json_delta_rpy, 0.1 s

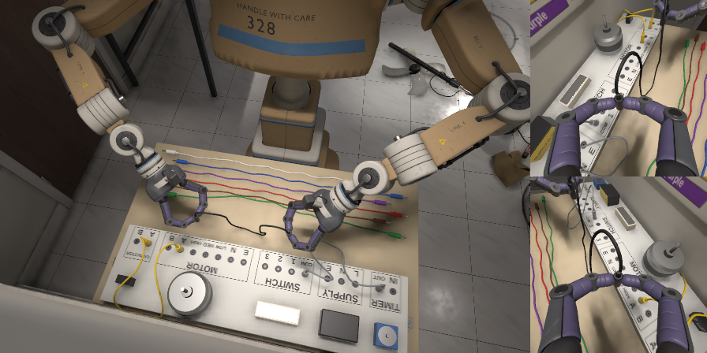R 519 -139 160, 41 63 -66, 87 -48 9, 7, tips 0 -13 130, 0 11 130. L 518 76 162, 41 -63 -66, -87 -49 -8, 7, tips 0 13 130, 0 -11 131. Base. Camera 738 98 890, -44 -13 -89, -20 98 -4

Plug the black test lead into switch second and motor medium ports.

{"right": {"position": {"x": 14.2, "y": 4.0, "z": -12.9}, "rotation": {"roll": 1.8, "pitch": -0.2, "yaw": -0.5}, "grip": 0.00}, "left": {"position": {"x": 14.4, "y": -4.7, "z": -13.6}, "rotation": {"roll": -1.8, "pitch": -0.4, "yaw": 0.7}, "grip": 0.00}}
